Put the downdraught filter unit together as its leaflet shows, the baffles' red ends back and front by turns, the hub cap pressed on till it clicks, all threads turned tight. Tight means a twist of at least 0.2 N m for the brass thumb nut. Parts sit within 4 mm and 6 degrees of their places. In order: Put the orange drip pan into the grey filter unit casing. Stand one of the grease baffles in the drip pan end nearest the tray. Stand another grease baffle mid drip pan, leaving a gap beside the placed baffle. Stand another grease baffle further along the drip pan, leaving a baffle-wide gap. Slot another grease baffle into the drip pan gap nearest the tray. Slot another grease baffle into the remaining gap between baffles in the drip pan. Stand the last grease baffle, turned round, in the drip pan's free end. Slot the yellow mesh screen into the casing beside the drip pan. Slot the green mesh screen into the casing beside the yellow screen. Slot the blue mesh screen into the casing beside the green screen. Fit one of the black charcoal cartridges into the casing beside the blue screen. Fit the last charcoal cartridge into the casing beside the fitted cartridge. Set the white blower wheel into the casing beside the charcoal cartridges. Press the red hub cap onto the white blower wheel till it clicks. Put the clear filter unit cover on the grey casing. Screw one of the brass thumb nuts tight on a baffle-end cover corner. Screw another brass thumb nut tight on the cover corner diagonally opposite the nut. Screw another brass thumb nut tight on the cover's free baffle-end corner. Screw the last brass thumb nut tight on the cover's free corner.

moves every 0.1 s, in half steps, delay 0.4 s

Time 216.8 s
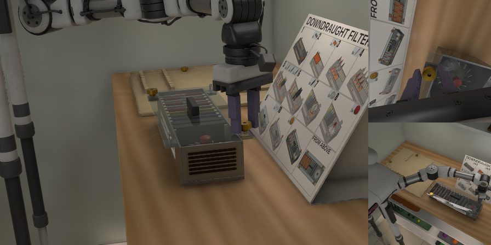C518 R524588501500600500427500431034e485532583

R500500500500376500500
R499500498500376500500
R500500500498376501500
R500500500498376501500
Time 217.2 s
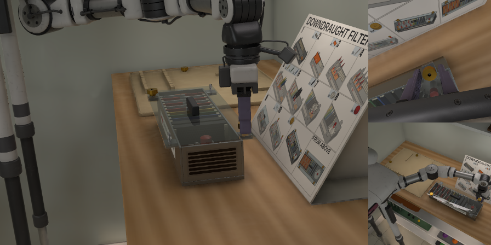C518 R524588501500600499505499400034e486532583

R501500502500378500500
R500500500501394502500
R499500498500418500466
R500500500500454500500
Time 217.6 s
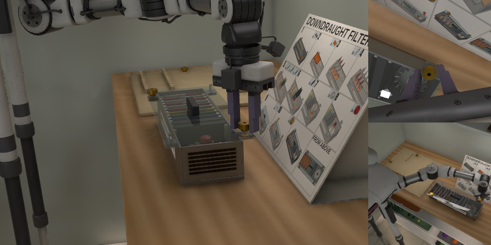C518 R524588501500600499579499439034e485531583

R500500500500482500500
hold
R500500500
hold
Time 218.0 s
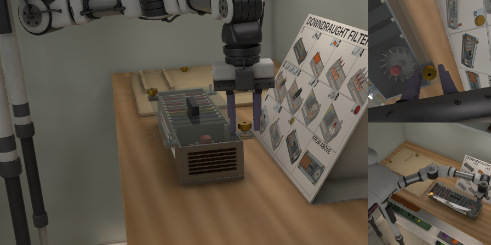C518 R524588501500600500600500501034e485530583

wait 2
R500500500500528500500
R500500500500560500500
R500500500500592500500
R500500500500610500500
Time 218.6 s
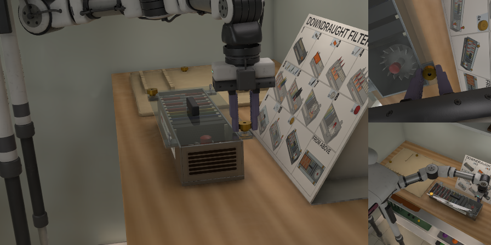C518 R524588501500600500600500504025e485530583

R500500500500622500500
R502500499502624499500
R502500499502624499500
R502500499500624500500
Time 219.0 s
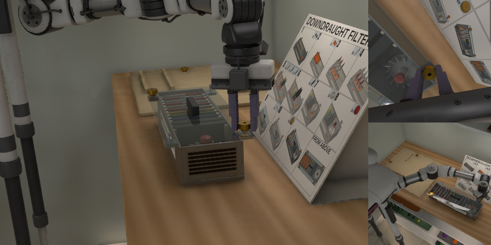C518 R524588501500600500592500460025e485531583

R502500499500626500500
R502500499499626498500
R502500499499624498500
R502500499499624498500
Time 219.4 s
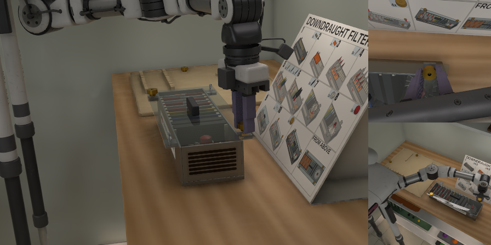C518 R524588501500600500530500405025e485531583

R502500499500624500500
R502500499500626500500
R501500497499624498500
R501498497499624498500
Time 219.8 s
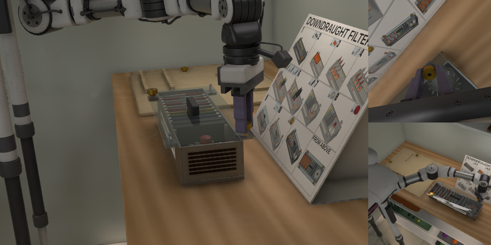C518 R524588501500600500447500415025e486532583

R501498497499624498500
R501498497502626499500
R501498497501626497500
R501498497499626498500
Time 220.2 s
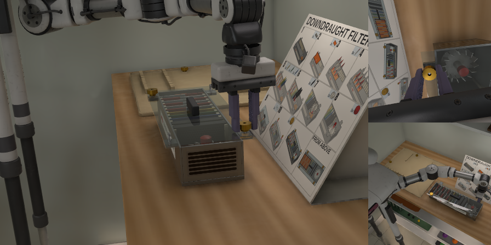C518 R524588501500600500401500485025e486532583

R501498497500624500500
R499498498500624500500
R499498498500624500500
R499498498500626500500
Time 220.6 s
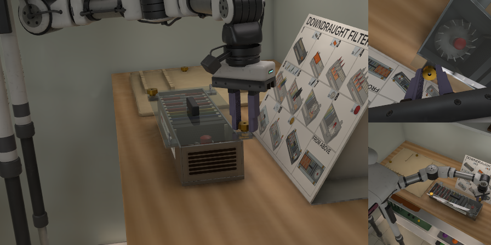C518 R524588501500600500425500566025e486532583

R499498498500626500500
R499498498499622498500
R500498500499604498500
R500498500500582500510
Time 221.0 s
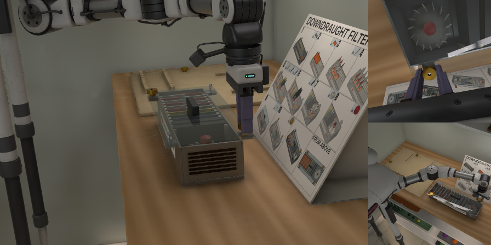C518 R524588501500600500500500600025e486533583

R500498500502548499509
hold
hold
hold
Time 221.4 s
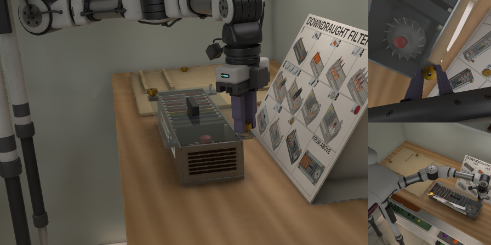C518 R524588501500600499571500571025e486533583

hold
R500502500500496500500
R500500500500472500500
R500500500498442501500
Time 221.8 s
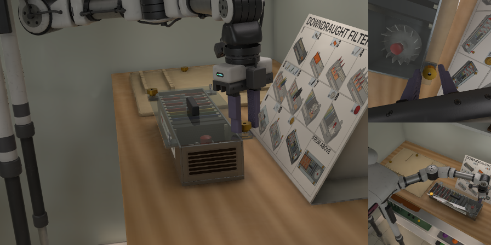C518 R524588501500600500580500560034e486533583

R500500500498410501500
R500500500498390501500
R500500500500378500500
R500500500500376500500
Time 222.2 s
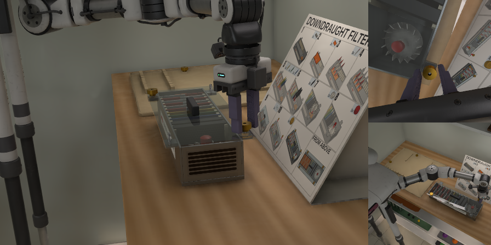C518 R524588501500600500572500569034e486533583

R500500500498376501500
R500500500498376501500
R500500500498374501500
R500500500499376503500
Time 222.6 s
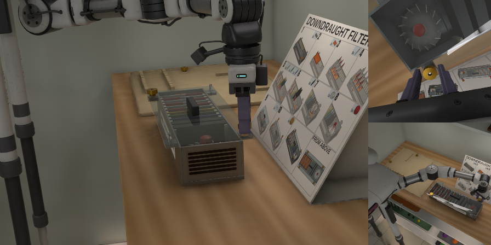C518 R524588501500600500504500600034e486533583

R500500500498376501500
R500500500500376500500
R500500500500374500500
R500500500498374501500
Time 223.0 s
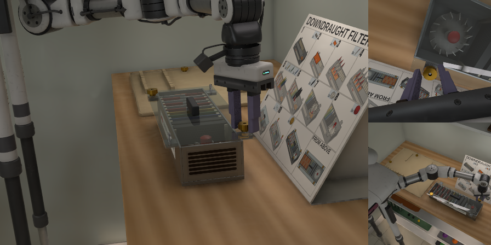C518 R524588501500600500427501568034e486532583

R500500500498376501500
R500500500498376501500
R500500500500376500500e500508500
R500500500500376500500
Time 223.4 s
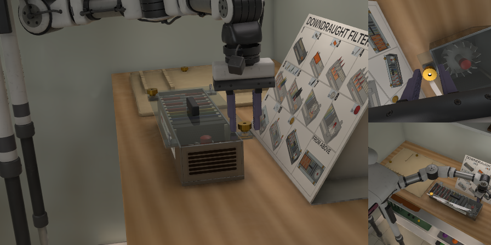C518 R524588501500600500401500489034e485532583

R500502500499376503500
R500500500498374501500
R500500500500374500500
R500498500500376500500
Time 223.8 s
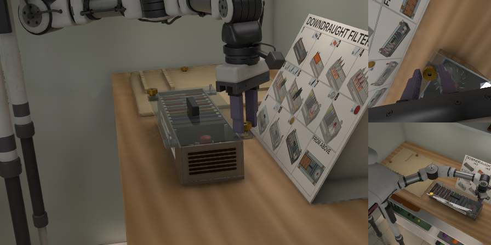C518 R524588501500600500444500417034e486532583

R500500500500376500500
R500500500498376501500
R500500500498376501500
R500500500498378501500
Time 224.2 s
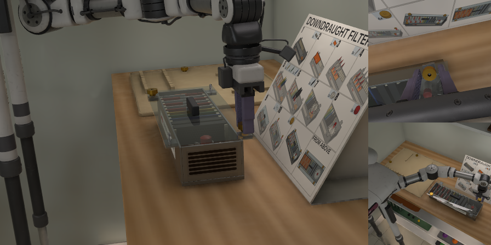C518 R524588501500600500526500404034e486532583

R500500500501396502500
R500500500501418502466
R500500500500454500500
R500500500500482500500
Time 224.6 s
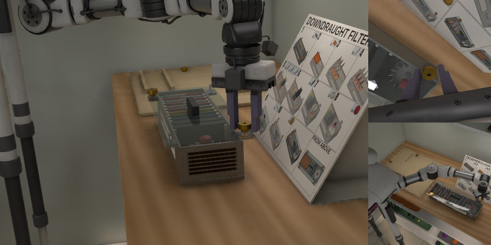C518 R524588501500600499590499457034e486531583

hold
R500500500500500500500
hold
hold
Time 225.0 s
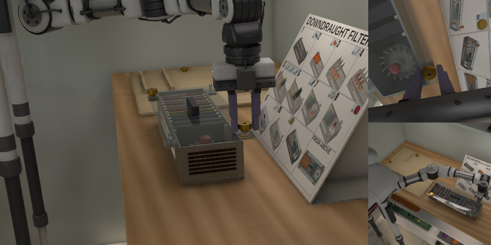C518 R524588501500600500600500504025e485531583

hold
R501500502500528500500
R501500502500558500500
R501500502500590500500
R500500500502610499500
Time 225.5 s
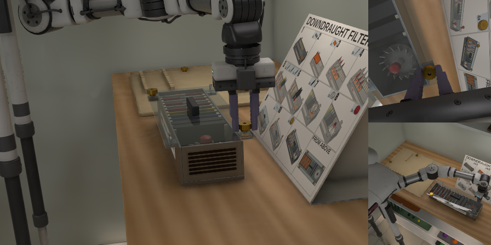C518 R524588501500600500600500504024e485531583

R500500500502622499500
R503500501502624499500
R503500501500626500500
R503500501500626500500
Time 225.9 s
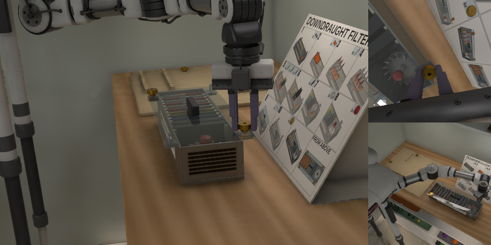C518 R524588501500600500595500470024e486531583

R503500501499624498500
R502500499499624498500
R502500499499624498500
R503500498499626498500
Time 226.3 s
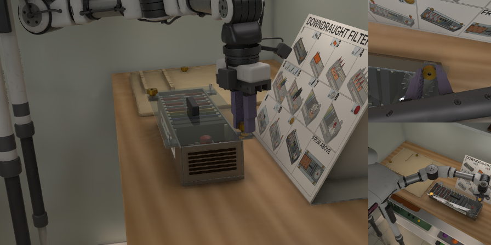C518 R524588501500600500540500408024e485532583

R503500498499626498500
R503500498499624498500
R502500496501624497500
R501500497501624497500
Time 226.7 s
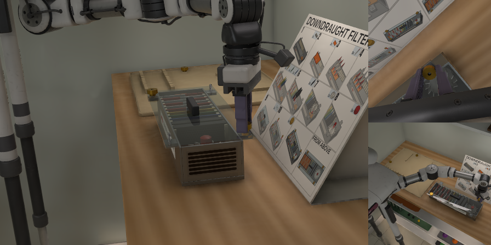C518 R524588501500600500456500410024e486532583

R501500497499626498500
R501500497500626500500
R501500497500626500500
R501500497500624500500
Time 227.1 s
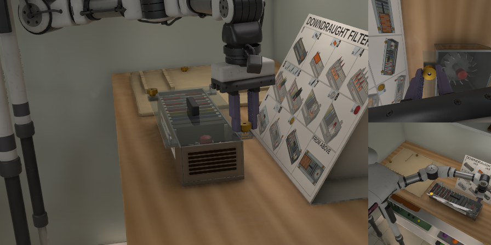C518 R524588501500600500403500475024e486532583

R501500497499624498500
R499500498499624498500
R499500498500626500500
R499498498502626499500
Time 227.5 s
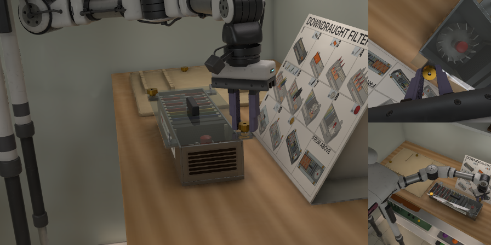C518 R524588501500600500418500557024e486533583

R499498498502626499500
R499498498502622499500
R500498500500604500500
R500498500500580500510
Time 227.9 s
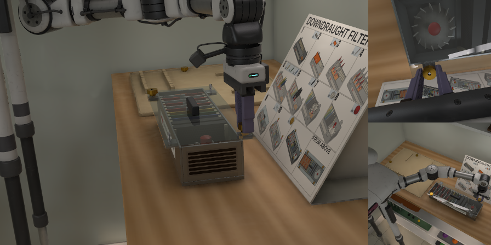C518 R524588501500600500490500599024e486533583

R500498500500546500500
hold
R500498500500504500500
hold
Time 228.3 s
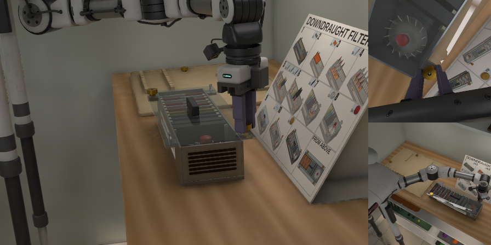C518 R524588501500600500566500575024e486533583

hold
R500502500500494500500
R500502500500472500500
R500500500500442500500
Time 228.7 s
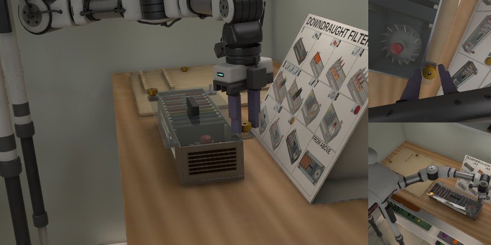C518 R524588501500600500580500560034e485533583

R500500500500412500500
R500500500500390500500
R500500500500378500500
R500500500498374501500
